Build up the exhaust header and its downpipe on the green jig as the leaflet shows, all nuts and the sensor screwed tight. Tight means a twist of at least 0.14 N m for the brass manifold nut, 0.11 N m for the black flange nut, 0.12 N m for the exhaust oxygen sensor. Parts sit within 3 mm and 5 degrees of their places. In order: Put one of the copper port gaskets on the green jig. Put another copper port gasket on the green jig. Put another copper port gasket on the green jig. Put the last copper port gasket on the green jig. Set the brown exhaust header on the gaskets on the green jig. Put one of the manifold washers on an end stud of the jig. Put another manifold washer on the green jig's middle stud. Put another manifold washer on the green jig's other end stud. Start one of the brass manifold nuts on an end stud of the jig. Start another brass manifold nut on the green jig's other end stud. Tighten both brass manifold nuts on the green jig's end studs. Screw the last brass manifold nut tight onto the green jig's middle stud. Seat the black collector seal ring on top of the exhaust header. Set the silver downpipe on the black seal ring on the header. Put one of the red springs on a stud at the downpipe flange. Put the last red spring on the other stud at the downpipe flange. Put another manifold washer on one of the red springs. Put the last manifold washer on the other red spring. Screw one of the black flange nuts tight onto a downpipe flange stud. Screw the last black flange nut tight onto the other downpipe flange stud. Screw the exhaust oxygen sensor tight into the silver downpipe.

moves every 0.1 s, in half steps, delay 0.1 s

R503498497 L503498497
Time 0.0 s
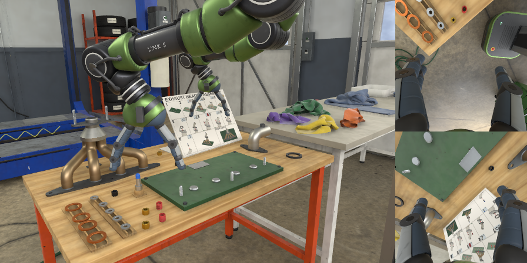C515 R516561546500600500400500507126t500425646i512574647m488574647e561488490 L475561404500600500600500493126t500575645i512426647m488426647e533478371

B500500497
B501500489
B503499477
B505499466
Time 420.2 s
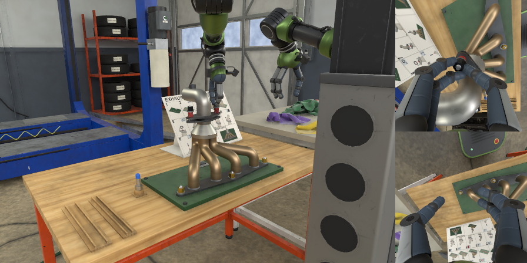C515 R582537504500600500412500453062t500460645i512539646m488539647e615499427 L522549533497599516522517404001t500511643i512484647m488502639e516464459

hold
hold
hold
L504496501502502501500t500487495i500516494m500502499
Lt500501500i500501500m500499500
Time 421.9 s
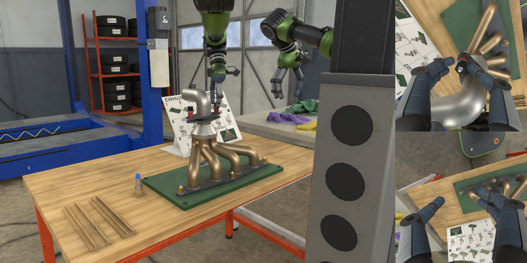C515 R582537504500600500412499453062t500460645i512539646m488539647e615499427 L523548534498599517512517402028t500521645i512480647m488472648e517463459

L501488496501400498500
L502496497500378500500
L506506499498374499500
L507510498498384499500
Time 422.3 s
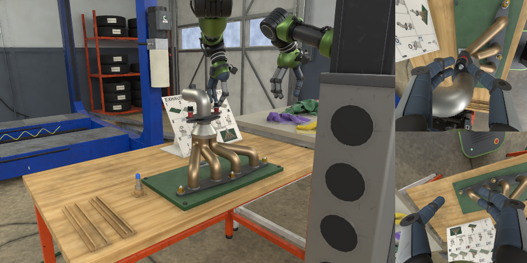C515 R582537504500600500412500453062t500460645i512539646m488539647e615499427 L522547534491598515550518415024t500521645i512480647m488479647e515467456

L504506498500418497500
L501504496501452498500
L500498497501480498500
hold
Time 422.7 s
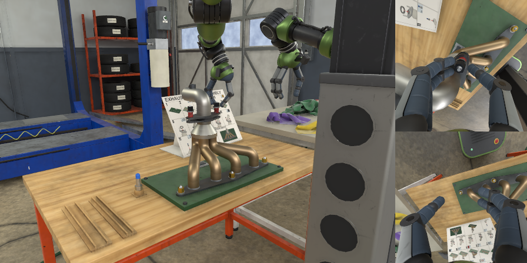C515 R582537504500600500412499453062t500460645i512539646m488539647e615499427 L523548534485599508586517452024t500521645i512480647m488480646e514471453

hold
hold
L501482496t500504500i500496499m500496500
L505464494500498503500t500513500i500487499m500488500
L524454479499482504500t500518500i500482500m500482500
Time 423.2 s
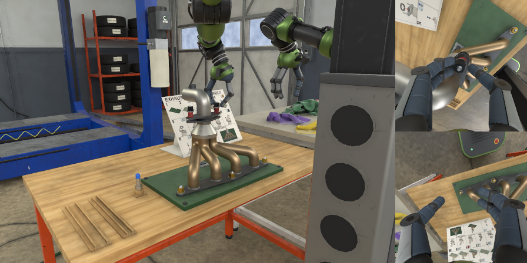C515 R582537504500600500412500453062t500460645i512539646m488539647e615499427 L523548534485599508587517453025t500522645i512480647m488479646e514471453

L545456459498464509500
L548480426499436512500
L535504398499414514500
L496534375499400512500m500499500
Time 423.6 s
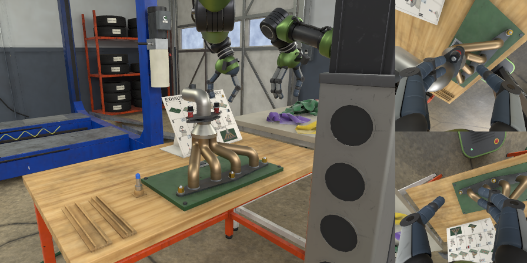C515 R582537504500600500412500453062t500460645i512539646m488539647e615499427 L528542529481598505592520466059t500539645i512463647m488463647e516478446

L460554367501398508500
L423568368502402504500
L401576377506406502500
L387580388507412501500
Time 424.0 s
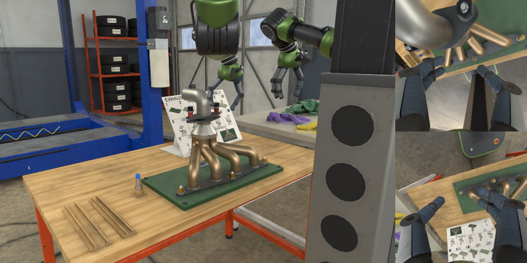C515 R582537504500600500412499453062t500460645i512539646m488539647e615499427 L525548510476597493595525517061t500539645i512462647m488462646e515493425

L378584396507414501500
L370584406506418499500
L364586414506418499500
L360586423507420498500
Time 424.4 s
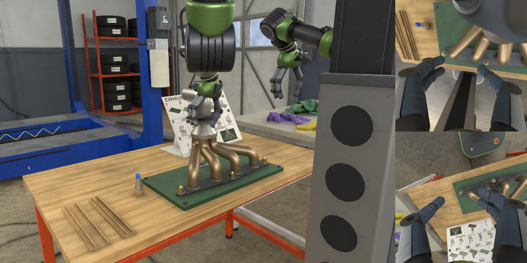C515 R582537504500600500412499453062t500460645i512539646m488539647e615499427 L506561494481597486577523559061t500539645i512462647m488462646e510501405

L355588432510420497500
L350588441511420499500
L348588447511420499500
L347588459512422497500
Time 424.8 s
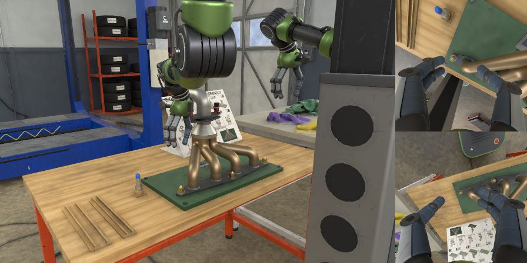C515 R582537504500600500412500453062t500460645i512539646m488539647e615499427 L485575483490598483545519587061t500539645i512462647m488462646e507502395

L349584468512424497500
L366574479514434498500
L391558486511446499500
L429536493509464502500
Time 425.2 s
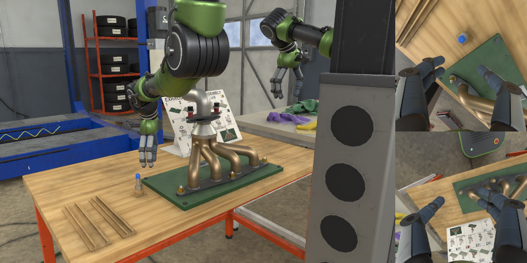C515 R582537504500600500412500453062t500460645i512539646m488539647e615499427 L464587478498599487511514598061t500539645i512462647m488462646e503502397

L462518496
hold
hold
hold
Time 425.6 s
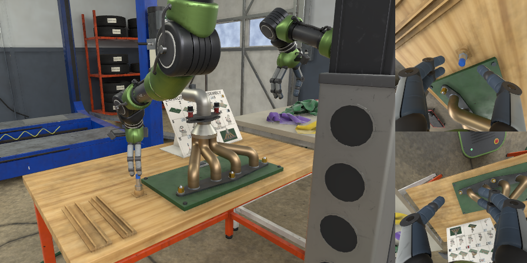C515 R582537504500600500412500453062t500460645i512539646m488539647e615499427 L453593477501600491491509599061t500539645i512462647m488462646e500501399

hold
hold
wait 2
L502498501
hold
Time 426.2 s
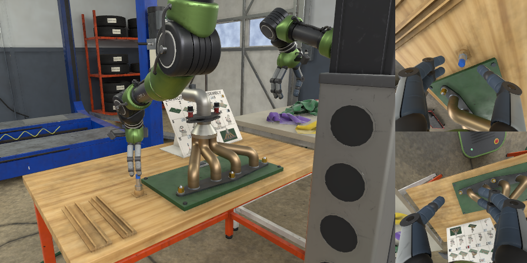C515 R582537504500600500412500453062t500460645i512539646m488539647e615499427 L453593477500600491491509599061t500539645i512462647m488462646e500501399

hold
hold
hold
L501522498501498498500t500495500i500505500m500505500
L503546500501494498500
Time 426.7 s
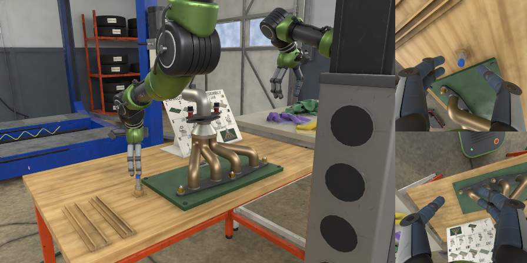C515 R582537504500600500412500453062t500460645i512539646m488539647e615499427 L453593477500600491491509599061t500539645i512462647m488462646e499501400

L503562500501492498500t500495500i500505500m500505500
L503562500500492500500t500495500i500505500m500505500
L501556498500494500500t500495500i500505500m500505500
L501548498t500495500i500506500m500505500
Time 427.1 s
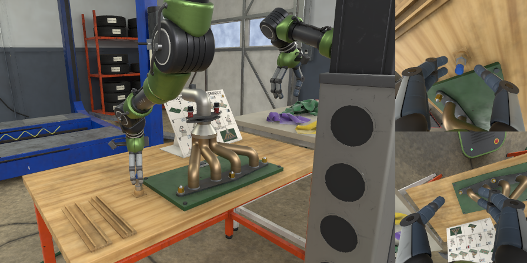C515 R582537504500600500412500453062t500460645i512539646m488539647e615499427 L453602477502600491487509599048t500533645i512468647m488468647e497500403

L502536497t500495500i500506500m500505500
L501526498t500495500i500506500m500505500
Lt500495500i500506500m500505500
Lt500495500i500506500m500505500
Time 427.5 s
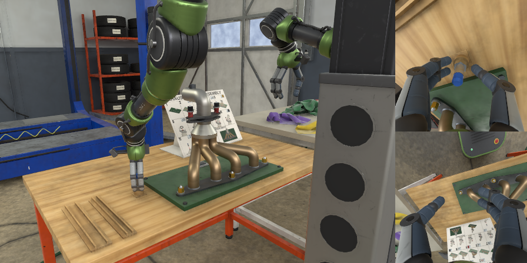C515 R582537504500600500412500453062t500460645i512539646m488539647e615499427 L453608477502600491486509599036t500527645i512475647m488473647e494498408

L501502498t500495500i500506500m500505500
Lt500495500i500506500m500505500
Lt500495500i500506500m500505500
Lt500495500i500506500m500505500
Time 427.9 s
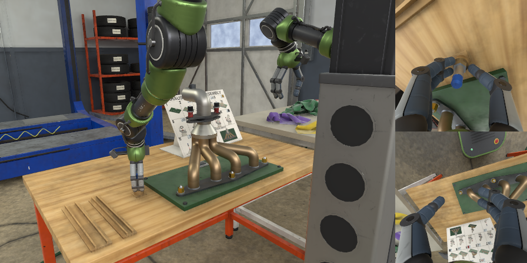C515 R582537504500600500412500453062t500460645i512539646m488539647e615499427 L453608477502600491486509599024t500521645i512481647m488479647e493498409

Lt500495500i500506499m500505500
Lt500499500i500501499m500505500
Lt500501500m500502500
L501498498t500495498i500506498m500503499
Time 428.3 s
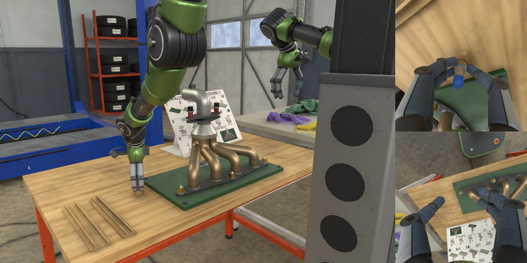C515 R582537504500600500412500453062t500460645i512539646m488539647e615499427 L453608477502600491486509599018t500518646i512484647m488483647e493498409

L501492498t500490496i500510497m500506497
L501486498t500490496
L500478500t500491497
L500474500m500506498
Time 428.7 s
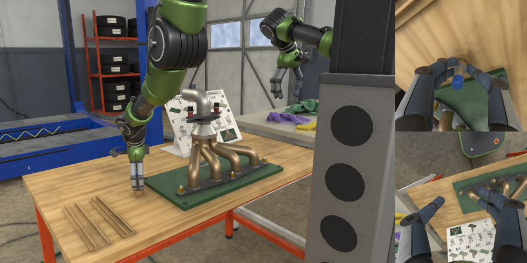C515 R582537504500600500412500453062t500460645i512539646m488539647e615499427 L453607477502600491486509599015t500516645i512486647m488484646e494498408

L500470500
L501468498
L501468498t500491497m500507498
L501470498t500490496i500509497m500508497
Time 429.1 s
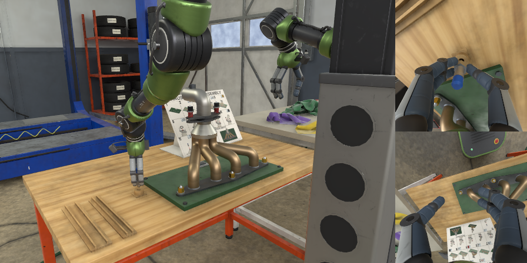C515 R582537504500600500412500453062t500460645i512539646m488539647e615499427 L453603477501600491486509599014t500516645i512486647m488484646e496499405

L501478498t500488496i500510497m500509497
Li500510496
hold
Lt500489496
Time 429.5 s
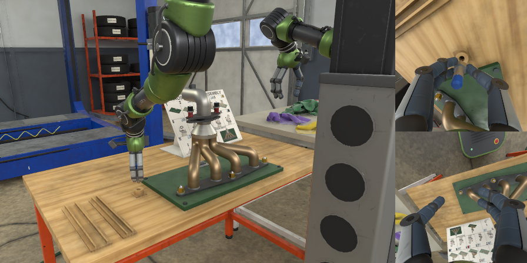C515 R582537504500600500412500453062t500460645i512539646m488539647e615499427 L453600477501600491486509599014t500516645i512486647m488484646e497500403

hold
hold
B496500500
B484500500
B472499500
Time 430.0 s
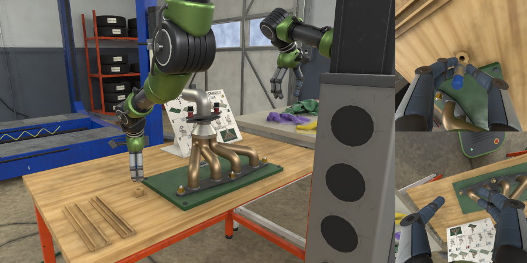C515 R582537503500600499412500453062t500460645i512539646m488539647e616499426 L454600477502600491486509599014t500516645i512486647m488484646e498500403

B468499499
B476499499
hold
hold
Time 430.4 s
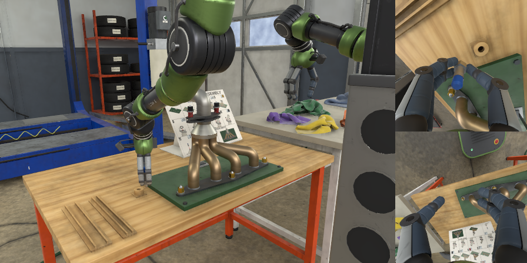C515 R591536492499600500412499453062t500460645i512539646m488539647e623499417 L462599467501600492486508599014t500516645i512486647m488484646e505500394

hold
L490508510
hold
hold
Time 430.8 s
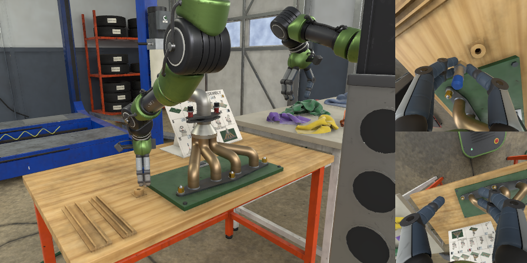C515 R588537496500600499412500453062t500460645i512539646m488539647e623499418 L460601470502600491486509599014t500516645i512486647m488484646e505500395

hold
hold
hold
hold
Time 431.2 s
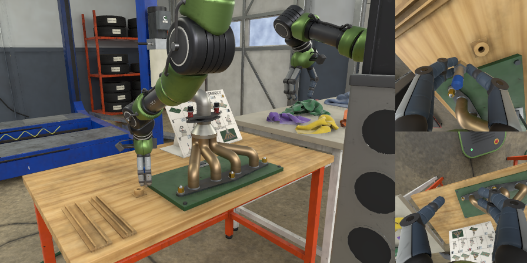C515 R590536494500600500412500453062t500460645i512539646m488539647e623499417 L461600468501600491486509599014t500516645i512486647m488484646e505500394

hold
hold
hold
L513476510500502500500
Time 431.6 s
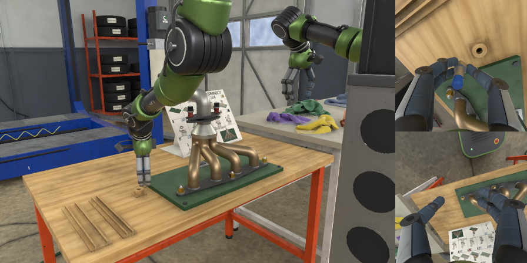C515 R589537495500600500412500453062t500460645i512539646m488539647e623499418 L460600469502600491486509599014t500516645i512486647m488484646e505500394

L522454527500506500500
L535420556497510500500
L546394577497512500500
L556374594497512500500
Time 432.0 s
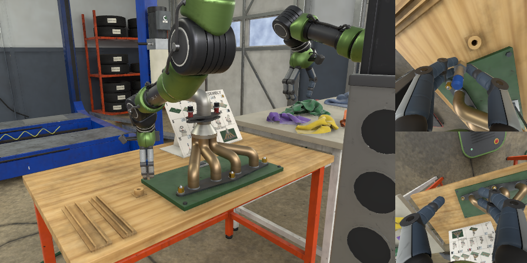C515 R589537494500600500412500453062t500460645i512539646m488539647e623499418 L463595472501600491489509599014t500516645i512486647m488484646e506500394

L561362601497512500500
L561356604498512499500
L561354604498510499500
L560354605500508500500
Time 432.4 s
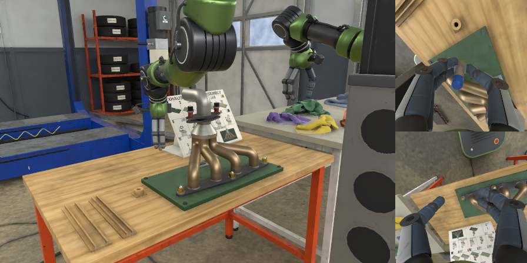C515 R589537495500600500412500453062t500460645i512539646m488539647e623499418 L472575487500599489495511599014t500516645i512486647m488484646e508499399

L559354607500506500500
L560356608501506498500
L560358608
L562360612503504500500
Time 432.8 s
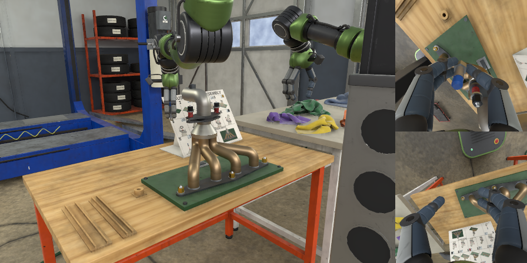C515 R589537495500600500412500453062t500460645i512539646m488539647e623499418 L482550506500599490500510599014t500516645i512486647m488484646e507495410

L562362612503504500500t500491497i500508497m500508497
L565366615503504500500t500493498i500507498m500507498
L565374612
L559394600503502500500
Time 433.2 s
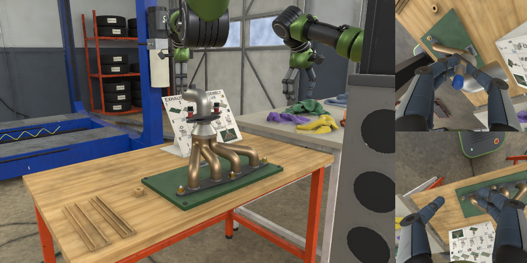C515 R589537495500600500412500453062t500460645i512539646m488539647e623499418 L491529524500600491502509600014t500516645i512486647m488484646e508487425

L550420582503502500500t500492497
L534450554
L517472526
hold
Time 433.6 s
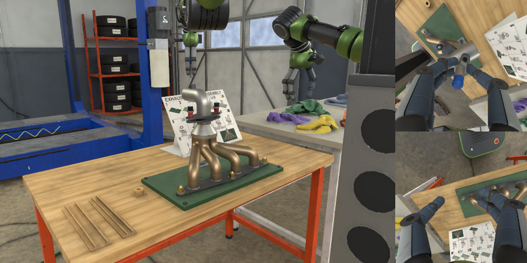C515 R589537495500600500412500453062t500460645i512539646m488539647e623499418 L499518537499600491503509600014t500516645i512486647m488484646e510476439

L501494498
hold
hold
hold
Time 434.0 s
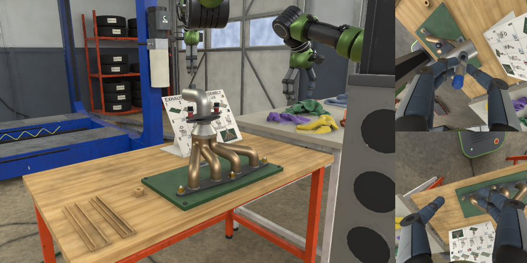C515 R589537495500600500412500453062t500460645i512539646m488539647e623499418 L499517537500600492503508600014t500516645i512486647m488484646e510475440

hold
hold
L499498494
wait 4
L498514499500502500500t500491496i500508497m500508497
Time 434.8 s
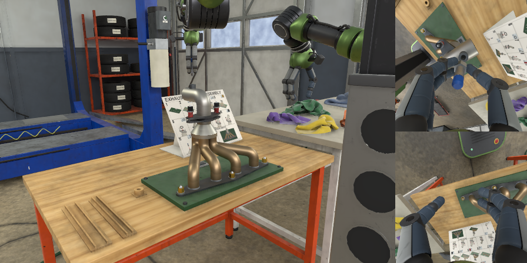C515 R589537495500600500412500453062t500460645i512539646m488539647e623499418 L499517537500600492503508600014t500516645i512486647m488484646e510475440

L499530502t500490496
L499540502
L499540502
L498534499
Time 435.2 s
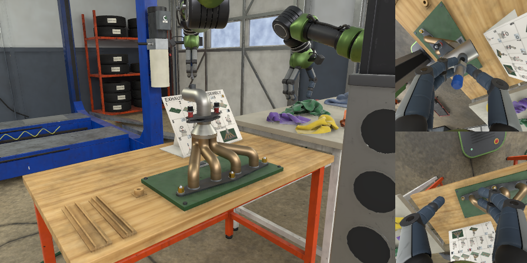C515 R589537495500600500412500453062t500460645i512539646m488539647e623499418 L499521538500600492504508600014t500516645i512486647m488484646e510475440

L500526497m500509497
L500518497
L500514497
L500510497
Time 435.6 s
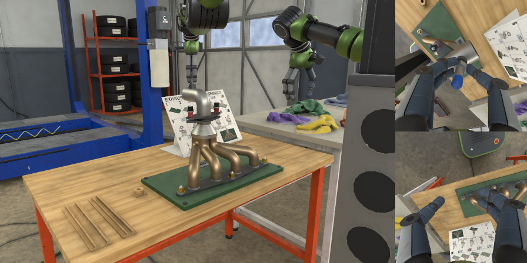C515 R589537495500600500412500453062t500460645i512539646m488539647e623499418 L499525538500600492504508600014t500516645i512486647m488484646e510476439

L500506497502504501500
L501504496500532500500
L501500496499566502500
L502500494499602502500
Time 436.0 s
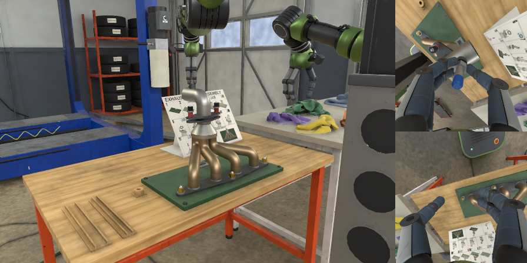C515 R589537495500600500412500453062t500460645i512539646m488539647e623499418 L499527538499600492511508599014t500516645i512486647m488484646e510476439

L501500496500628500500t500489496i500510496m500510496
L501498496498644499500t500487495i500511496m500511496
L501498496498652499500t500486494i500512495m500512495
L504496495498654499500
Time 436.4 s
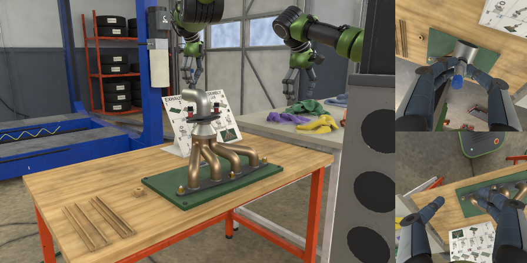C515 R589537495500600500412500453062t500460645i512539646m488539647e623499418 L499527538492599493569510572013t500516645i512487647m488485646e507472443

L502496494499654502500
L501494493498654509500
L502494491500654516500
L500492490505656519500
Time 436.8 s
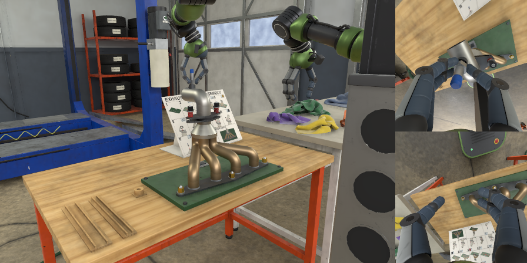C515 R589537495500600500412500453062t500460645i512539646m488539647e623499418 L499527538486599501599514498013t500516644i512487646m488485646e505459452

L499492492506656518500
L496492492507656513500
L495492493504654508500
L495492493502654504500
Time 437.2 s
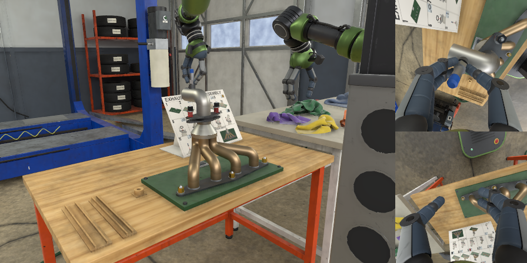C515 R590537495500600500412500453062t500460645i512539646m488539647e623499418 L499527537485598516572522434013t500516644i512487647m488485646e507453456

L495492496500654503500
L495492496500654503500
L494492498500654503500
L496494499496654505500
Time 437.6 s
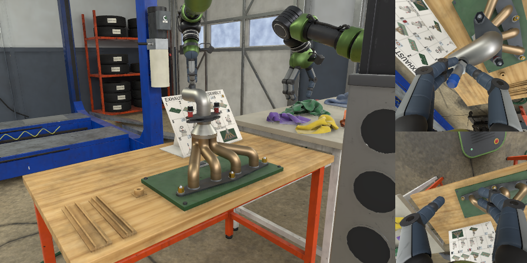C515 R589537495500600500412500453062t500460645i512539646m488539647e623499418 L499527537504597523491523403013t500516644i512486647m488485646e509451457

L496494499493656509500
L496496502489656517500
L496496502488656521500
L497496500494656521500
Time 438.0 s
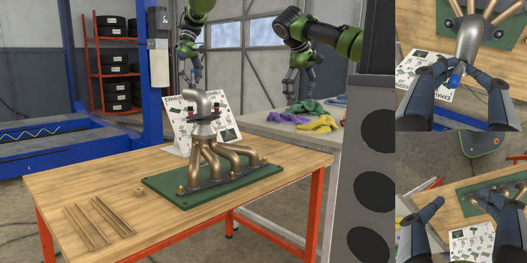C515 R589537495500600500412500453062t500460645i512539646m488539647e623499418 L499527537515598511422519440013t500515644i512486647m488485646e511452457

L497496500498654516500
L498498499501654511500
L498498499502654507500
L498498499503656505500
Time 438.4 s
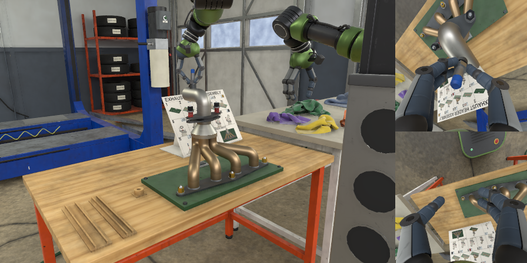C515 R589537495500600500412499453062t500460645i512539646m488539647e623499418 L499527538512599497402512517013t500516644i512487646m488485646e515462451

L498498499503654502500
L498498499504642501500
L497498500504624501500
L497496500504586501500
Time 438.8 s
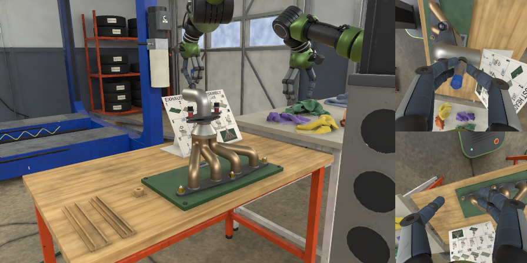C515 R589537495500600500412499453062t500460645i512539646m488539647e623499418 L499527538507599490437512577013t500516644i512487646m488485646e514472443

hold
L498496499
hold
L500496497503502500500
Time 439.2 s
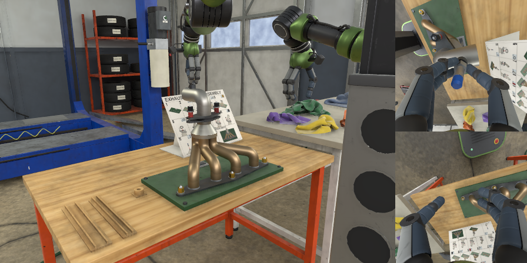C515 R589537495500600500412499453062t500460645i512539646m488539647e623499418 L499527538502599490469510594013t500516644i512487646m488485646e512475441

hold
L500496497
Lt500490496i500508497m500509496
Lt500497499i500503499m500503499
Lt500501500i500499500m500499500
L500496497500502500500t500502500i500498500m500498500
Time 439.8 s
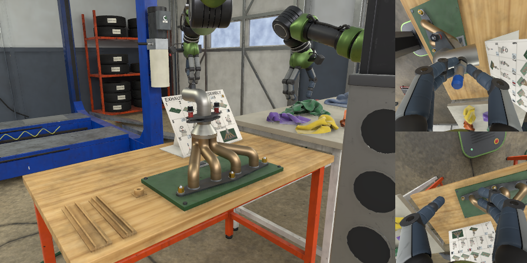C515 R589537495500600500412500453062t500460645i512539646m488539647e623499418 L499527538503600491469510595014t500517645i512487646m488484646e512475440

Lt500503500i500497500m500497500
Lt500504500i500496500m500496500
L500498497500494500500t500506500i500491500m500494500
L500496497500466500500t500504500
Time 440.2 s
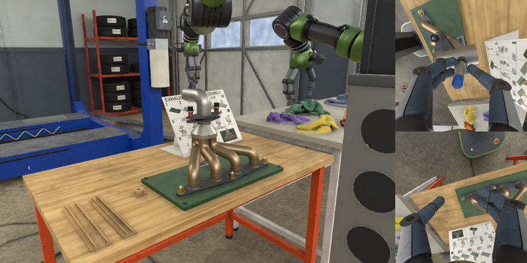C515 R589537495500600500412500453062t500460645i512539646m488539647e623499418 L499527538502600491470510595021t500520645i512484646m488481646e512475440

L499494494500430500500i500495500m500497500
L499494494500394500500
L498496493500366500500
L497496495500352500500t500501501
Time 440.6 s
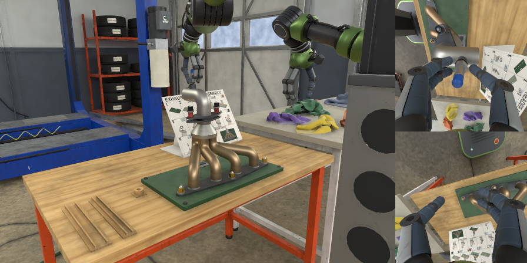C515 R589537495500600500412500453062t500460645i512539646m488539647e623499418 L499526538506599492438511578030t500524645i512477647m488477646e513474442

L497498498502344501500
L497496498500342500500
L497496495500340497500
L498494493502340491500
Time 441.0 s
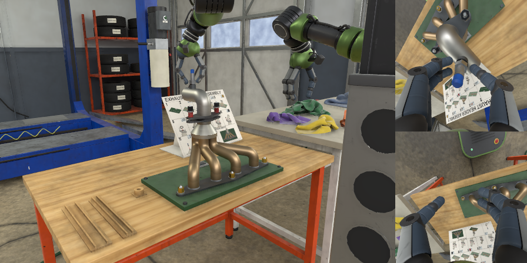C515 R589537495500600500412500453062t500460645i512539646m488539647e623499418 L499526538511599498402511518031t500525646i512477647m488477646e515465449

L496494492507340485500
L497494490511342483500
L499494492511342486500
L502494491509342492500
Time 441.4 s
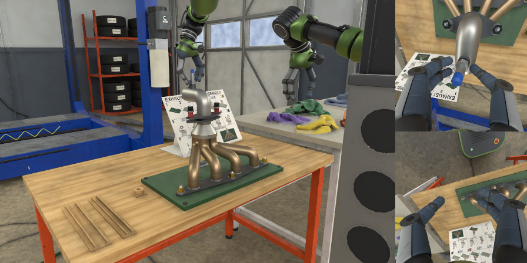C515 R589537495500600500412500453062t500460645i512539646m488539647e623499418 L499526538514598515430520432031t500525646i512477647m488477646e512454456

L501496493504340495500
L502498494501340498500
L502498494498342499500
L502496494498342499500
